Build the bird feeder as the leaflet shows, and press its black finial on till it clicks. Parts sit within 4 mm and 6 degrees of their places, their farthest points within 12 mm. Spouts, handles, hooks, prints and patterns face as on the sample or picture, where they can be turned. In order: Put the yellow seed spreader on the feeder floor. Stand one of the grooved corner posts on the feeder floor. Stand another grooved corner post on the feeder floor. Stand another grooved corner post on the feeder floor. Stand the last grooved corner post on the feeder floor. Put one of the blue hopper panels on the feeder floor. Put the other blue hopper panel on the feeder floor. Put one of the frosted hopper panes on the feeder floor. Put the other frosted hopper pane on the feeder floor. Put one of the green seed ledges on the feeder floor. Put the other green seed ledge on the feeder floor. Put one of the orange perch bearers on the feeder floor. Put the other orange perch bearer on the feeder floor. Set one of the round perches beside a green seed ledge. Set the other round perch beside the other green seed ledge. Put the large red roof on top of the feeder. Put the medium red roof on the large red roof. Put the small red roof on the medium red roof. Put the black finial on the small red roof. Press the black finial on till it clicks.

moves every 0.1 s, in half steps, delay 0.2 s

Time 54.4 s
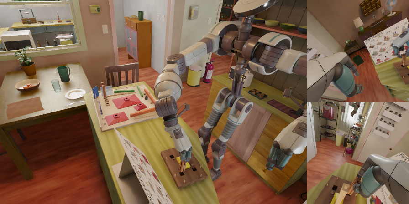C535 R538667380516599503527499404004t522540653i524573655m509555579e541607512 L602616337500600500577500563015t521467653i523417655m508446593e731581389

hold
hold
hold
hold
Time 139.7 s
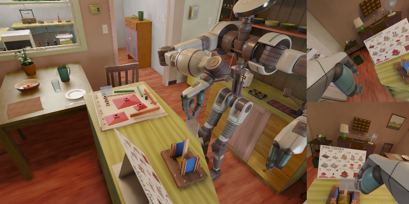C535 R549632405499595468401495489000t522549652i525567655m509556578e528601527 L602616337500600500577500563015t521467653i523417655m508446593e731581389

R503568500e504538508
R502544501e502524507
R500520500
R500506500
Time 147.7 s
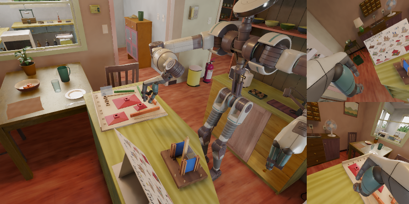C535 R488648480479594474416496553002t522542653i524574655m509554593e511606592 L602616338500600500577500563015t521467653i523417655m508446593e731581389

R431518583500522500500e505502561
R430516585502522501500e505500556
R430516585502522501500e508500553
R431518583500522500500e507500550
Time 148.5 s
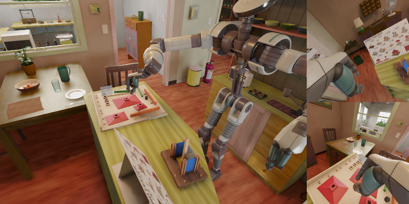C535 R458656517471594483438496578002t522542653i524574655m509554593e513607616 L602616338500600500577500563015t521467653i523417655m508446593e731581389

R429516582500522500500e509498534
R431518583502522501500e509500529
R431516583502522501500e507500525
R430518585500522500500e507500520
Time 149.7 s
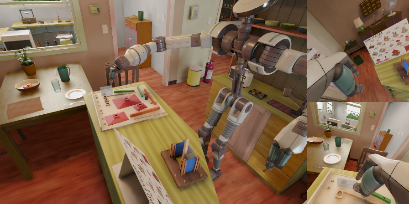C535 R414668571467594498481495598002t522542653i524574655m509554593e516607626 L602616338500600500577500563015t521467653i523417655m508446593e731581389

hold
R501504498500500500500
R501500498
hold
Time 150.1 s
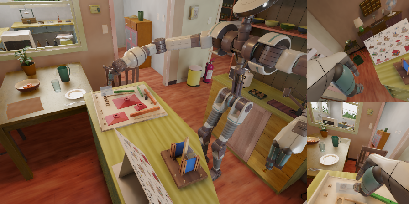C535 R413672572466594499482495598002t522542653i524574655m509554593e516609625 L602616338500600500577500563015t521467653i523417655m508446593e731581389

R500508500
R500524500
R500534500
R498534499
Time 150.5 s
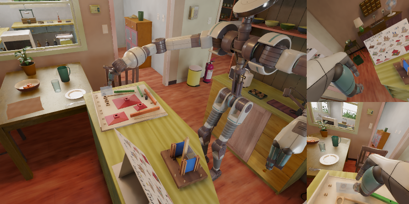C535 R414673572466594498482495598002t522542653i524574655m509554593e517610625 L602616338500600500577500563015t521467653i523417655m508446593e731581389

R498524499
hold
hold
hold
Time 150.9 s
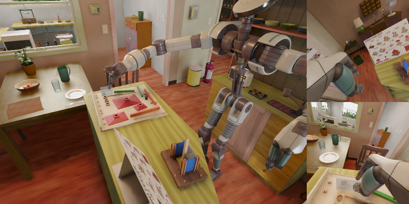C535 R413680572467594499482495598002t522542653i524574655m509554593e517613624 L602616338500600500577500563015t521467653i523417655m508446593e731581389

hold
R500502500t500501500i500498500
Rt499504500i500495500
hold
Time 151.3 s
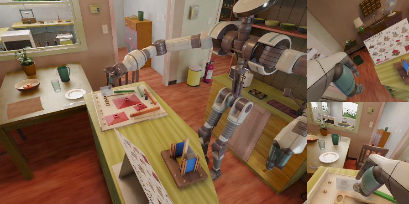C535 R413680572466594498482495598001t522542653i524574655m509554593e517613624 L602616338500600500577500563015t521467653i523417655m508446593e731581389

Rt499504500i500495500
Rt500504500i501495500
Ri500495500
Rt501500500i500498499
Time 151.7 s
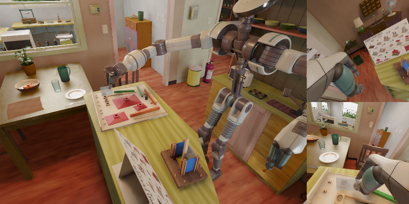C535 R413680572466594498482495598000t521547653i525568656m509554593e517613624 L602616338500600500577500563015t521467653i523417655m508446593e731581389

Rt501504498i501494497m500500498
Rt501510497i502490496m500499496
Rt501513496i502488496
R500496500m500500496
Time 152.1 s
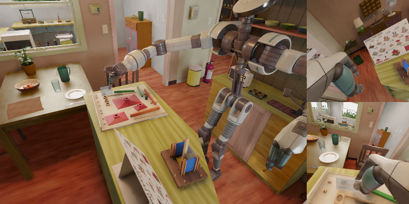C535 R413680572466594498482495598000t521547653i525566655m509554590e517613624 L602616338500600500577500563015t521467653i523417655m508446593e731581389

R500482500i502488496m500500496
R500466500m500500496e496480505
R502446497m500500496e497472508
R510434490501496498500m500500496e496472509
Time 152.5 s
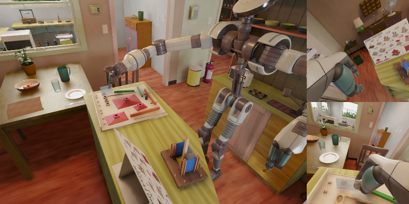C535 R413675572466594498482495598000t521548653i525566655m509553585e517611624 L602616338500600500577500563015t521467653i523417655m508446593e731581389

R529444461501490498500e498480509
R549464434500484500500m500500496e498490503
R558476416500480500500e498496496
R560482413500478500500e499498492
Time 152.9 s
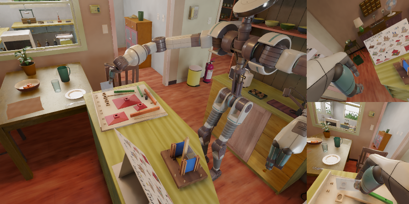C535 R421664561467594496474495596000t521548653i525566655m509554581e516607626 L602616338500600500577500563015t521467653i523417655m508446593e731581389

R561488411498476499500t502512496m500502499e497500488
R562488414500478497500e495502484
R563488415501478498500e494504478
R562486414500478500500e493502475
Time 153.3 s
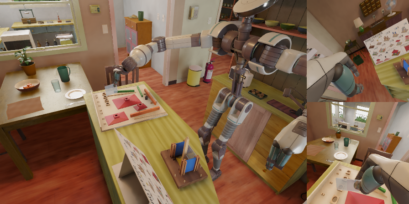C535 R434661542468594490458495590000t521548653i525566655m509555579e515607623 L602616338500600500577500563015t521467653i523417655m508446593e731581389

R560486413498478499500e493500472
R562490414498478499500e492502467
R562486414498476499500e492500464
R560486413500476500500e491500461
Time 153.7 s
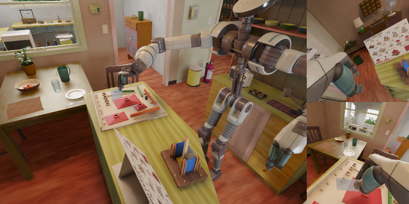C535 R447658523470594485443495582000t521548653i525566655m509556579e514607617 L602616338500600500577500563015t521467653i523417655m508446593e731581389

R560488413500478500500e492500457
R562488414498478499500e492502454
R562484414498478499500e493500452
R562488414501478498500e494500448
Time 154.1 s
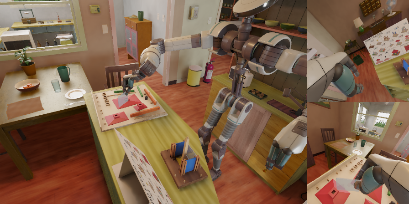C535 R461655503473594480430495571000t521548653i525566655m509556579e512607608 L602616338500600500577500563015t521467653i523417655m508446593e731581389

R560486413500478500500e495498446
R562488414498478499500e496498445
R562488414498476499500e497500443
R560484413500476500500e499498442
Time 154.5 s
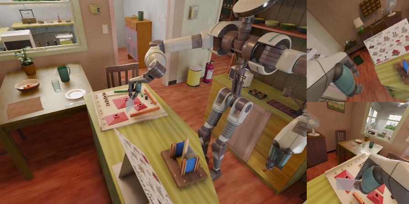C535 R472653486477594477420495560000t521548653i525566655m509556579e511607596 L602616338500600500577500563015t521467653i523417655m508446593e731581389

R562486414500478500500e501496438
R562488414498478499500e501496438
R562486414498478499500e504496438
R562488414500478500500e506496435
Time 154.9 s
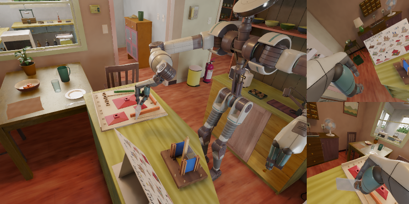C535 R487650465482594473410495544000t521548653i525566655m509556579e511606582 L602616338500600500577500563015t521467653i523417655m508446593e731581389

R560484413499478502500e509492434
R560488413498476499500e511494436
R560486415498476499500e511494436
R562486414500478500500e513494432
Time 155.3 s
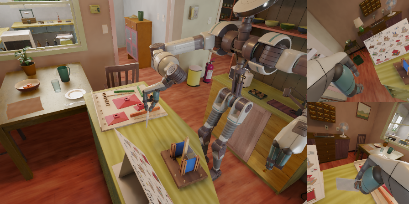C535 R499647448486595470405495530000t521548653i525566655m509556579e513605567 L602616338500600500577500563015t521467653i523417655m508446593e731581389

R562488414500478500500e516494432
R560484413497478500500e519490434
R560484413497478500500e521490436
R560486413498478499500e525492433
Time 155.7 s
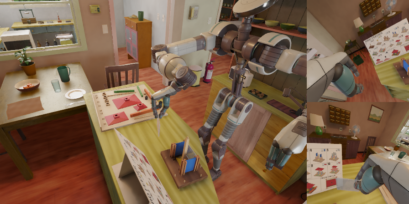C535 R512645428491595469401495514000t521548653i525566655m509556579e516603552 L602616338500600500577500563015t521467653i523417655m508446593e731581389

R562488414498478499500e526492435
R559488414497478500500e529490437
R554502423499480502500e529498444
R544518438500482500500e526508455
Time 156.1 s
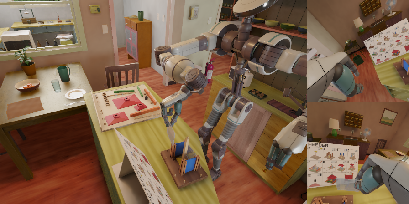C535 R525642409497595468400496497000t521548653i525566655m509556579e522600537 L602616338500600500577500563015t521467653i523417655m508446593e731581389

R525532463498490499500e515518476
R506532489
R499522502
R498508503
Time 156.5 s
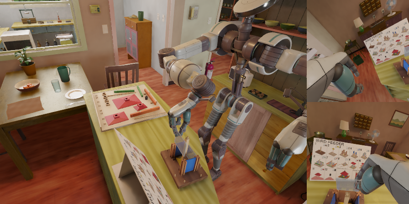C535 R532647400499595468401496489000t521548653i525566655m509556579e526603530 L602616337500600500577500563015t521467653i523417655m508446593e731581389

hold
hold
hold
hold
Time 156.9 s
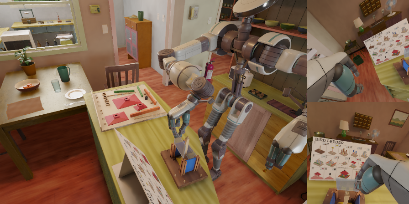C535 R532648400499594467401496489000t521548653i525566655m509556579e526604531 L602616338500600500577500563015t521467653i523417655m508446593e731581389

Rt503512496m499497499
hold
hold
Rt502512496m500498501
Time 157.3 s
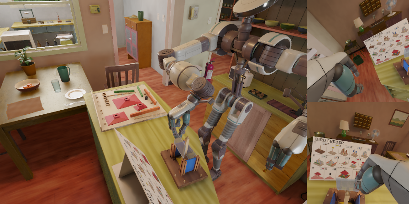C535 R531648400499594467401496489000t522548653i525566655m508553579e526604531 L602616338500600500577500563015t521467653i523417655m508446593e731581389

hold
Rm500498501
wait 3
R500502500
R500506500497498498500
R500510500495498496500
R499510502
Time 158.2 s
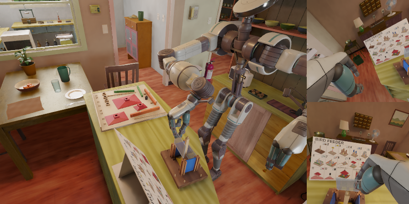C535 R532649400500594467401496489000t522548653i525566655m508551580e526605532 L602616338500600500577500563015t521467653i523417655m508446593e731581389

R499510502
R500512500
R500512500
R500512500
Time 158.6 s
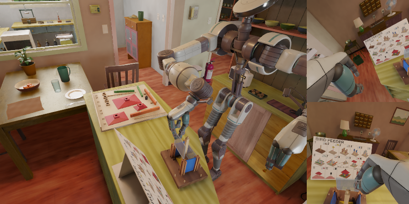C535 R531651400501594465401497489000t522548653i525566655m508551580e526606533 L602616338500600500577500563015t521467653i523417655m508446593e731581389

R500510500
R500506500
hold
hold
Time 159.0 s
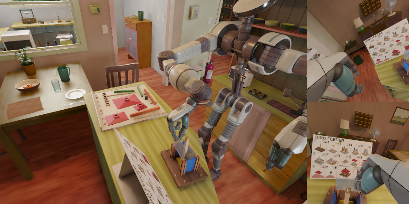C535 R532653400501594465401497488000t522548653i525566655m508551580e526608533 L602616338500600500577500563015t521467653i523417655m508446593e731581389

hold
R500502500
R500514500
R499528502e500510503
R499544502e502516504
R498552499e505524504
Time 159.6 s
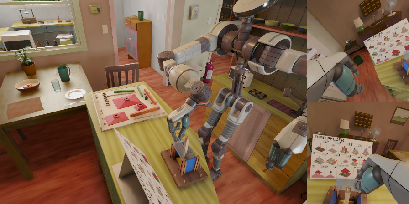C535 R532657400501594465401497488000t522548653i525566655m508551580e526609533 L602616338500600500577500563015t521467653i523417655m508446593e731581389

R500558500e509530502
R500556500e508528503
R500542500497502500500e506520502
R500530500
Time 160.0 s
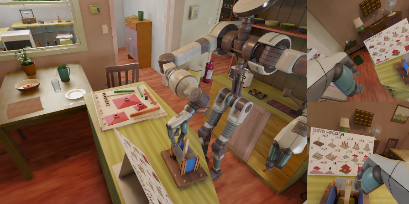C535 R531667400501594465401497489000t522548653i525566655m508551580e528615533 L602616338500600500577500563015t521467653i523417655m508446593e731581389

R500518500
R500514500
hold
hold
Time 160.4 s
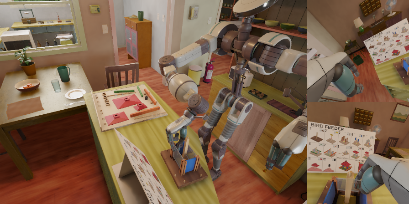C535 R531673400501593464401497489000t522548653i525566655m508551580e528617533 L602616338500600500577500563015t521467653i523417655m508446593e731581389

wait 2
Rt501509497i501491497
Rt500503499i500497499
Rt500499500i500501500
hold
Rt500499500i500501500
Ri500501500
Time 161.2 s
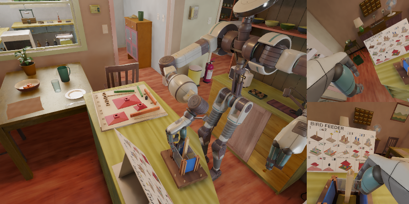C535 R531674400501593464401497489000t521546653i525568655m508551580e528617533 L602616338500600500577500563015t521467653i523417655m508446593e731581389

Rt501497500i500503500
hold
Rm500500501
Ri499503500m501500503
Rt500501500m501501507
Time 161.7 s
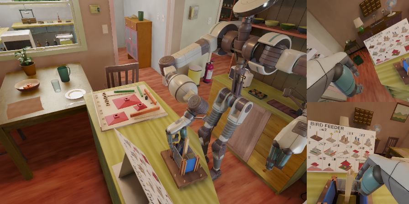C535 R531674400501593464401497489000t522543653i525571655m508550580e528617533 L602616338500600500577500563015t521467653i523417655m508446593e731581389

Rm500503510
R500498500
R500484500m500502505
R500464500t500499500
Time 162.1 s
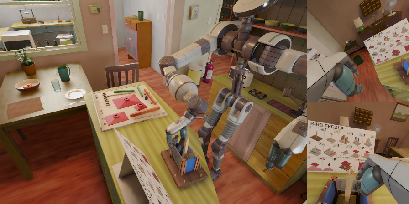C535 R531673400501593464401497489000t522544653i524573655m508553589e528617533 L602616338500600500577500563015t521467653i523417655m508446593e731581389

R498442499m500501502e492470497
R500424500m500501502e488458496
R501406498e488450496
R499402504e487450498
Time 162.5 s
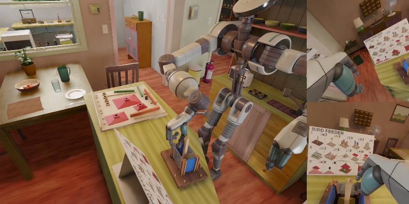C535 R531659400501593464401497489000t522543653i524573655m509554592e527612533 L602616338500600500577500563015t521467653i523417655m508446593e731581389

R487416525501506498500e482458514
R473448553501512496500e477478535
R463484577502518494500e471498556
R454512593503520492500e472514569
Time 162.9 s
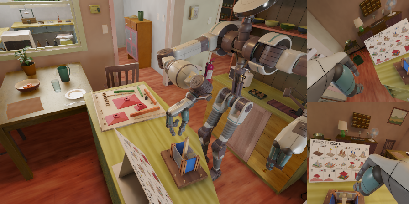C535 R528644408500593464400498496000t522543653i524573655m509554593e523603537 L602616337500600500577500563015t521467653i523417655m508446593e731581389

R450530597504522491500e474522575
R451530596503522492500e477520575
R454530595503522492500e478520576
R454532595503522492500e481520576
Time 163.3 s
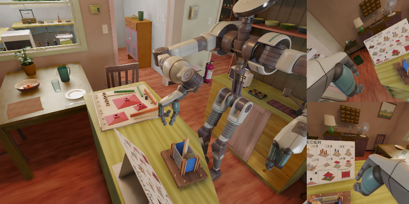C535 R518649429500594465401504512000t522543653i524573655m509554593e517607552 L602616338500600500577500563015t521467653i523417655m508446593e731581389

R451530596503522492500e486518576
R451530596504522491500e489518579
R453530597504522491500e490516577
R453530597503522492500e493514577
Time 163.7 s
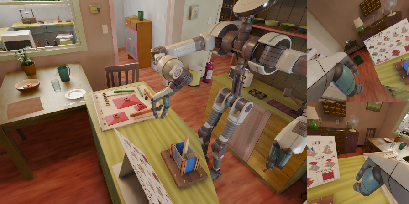C535 R509655447500594466404509526000t522543653i524573655m509554593e513611570 L602616338499600500577500563015t521467653i523417655m508446593e731581389

R452530594503522492500e496512579
R452526594503522492500e498510576
R454528595505522494500e501510576
R454530595505520494500e504510575
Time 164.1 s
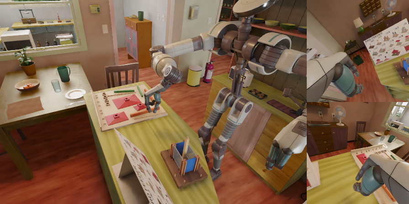C535 R498662471500595468411514544000t522543653i524573655m509554593e512614587 L602616338500600500577500563015t521467653i523417655m508446593e731581389

R453524590503520492500e506504572
R459526582503520492500e507504565
R469520562501514496500e504502548
R482514541502508497500
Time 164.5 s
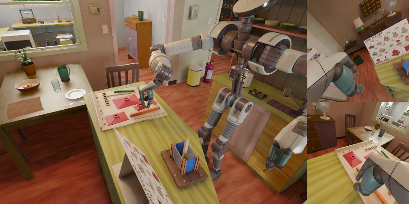C535 R489667488500595470419518555000t522543653i524573655m509554593e514616603 L602616338500600500577500563015t521467653i523417655m508446593e731581389

R490506520
R496500505502502501500
hold
hold
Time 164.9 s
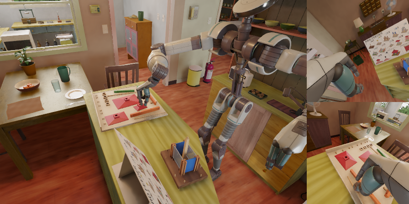C535 R487668494500595470421518558000t522543653i524573655m509554593e514616608 L602616338500600500577500563015t521467653i523417655m508446593e731581389

hold
Rt499494502i500509502m500500505
Rt499477503i500527503m499503524
Rt500461502i502538502m497529550
Rt501456499i504537499m497566554
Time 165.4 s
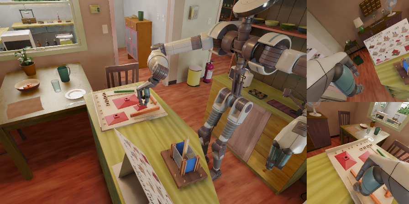C535 R487668494500596470421518559006t521540654i524578656m509554596e514616607 L602616338500600500577500563015t521467653i523417655m508446593e731581389

Rt501468497i506531496m499563535
Rt500479496i504519496m500542511
Rm500521500
hold
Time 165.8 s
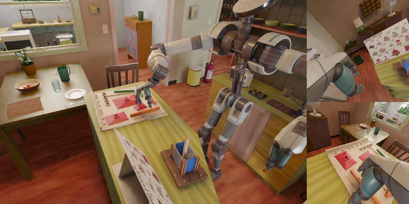C535 R487668494500596471421518559106t522494654i529623655m506616655e514616607 L602616338500600500577500563015t521467653i523417655m508446593e731581389

hold
R491502516500504497500t500501501i500497501m500498500
R482506534501508496500t500505501i500493501m500493500
R471510559501512496500t500509501i500490501m500490500
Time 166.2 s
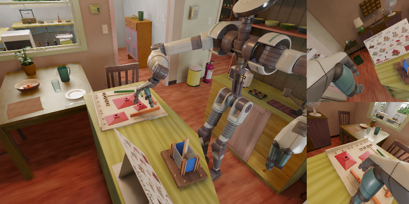C535 R487668494500596470421518559119t521486652i529629654m505630655e514616608 L602616338500600500577500563015t521467653i523417655m508446593e731581389

R463512577501518496500t500511501i500490500m500489500e511494556
R456514589502520494500t500512501i500490500m500489500e512490561
R454514593503520492500i500490500m500489500e515490561
R455518594503520492500i500490500m500489500e516494559
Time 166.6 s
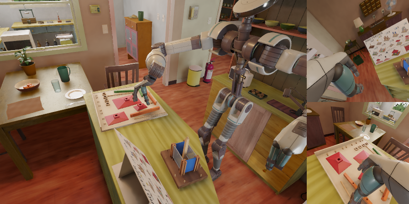C535 R479671511500596471430521569097t521498655i529615655m506616655e517615619 L602615338499600500577500563015t521467653i523417655m508446593e731581389

R455514591502522494500t500501498i501490500m500489500e515492556
R455516594503522492500t500504499i501490500m500489500e515492554
R452514594503522492500t500508500i500490500m500489500e517490550
R454514593502520494500t500510500i500489500m500489500e517490548
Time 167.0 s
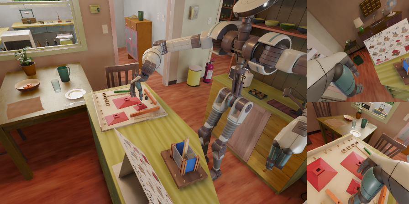C535 R470674528501596472442523578080t521503654i530604655m506604655e520614632 L602616338500600500577500563015t521467653i523417655m508446593e731581389

R454516593502520494500t500511500i500489500m500489500e517490545
R455520594503522492500t500510500i500489500m500489500e516492539
R454512593502522494500t500510500i500489500m500489500
R454514593502520494500t500510500i500493500m500494500
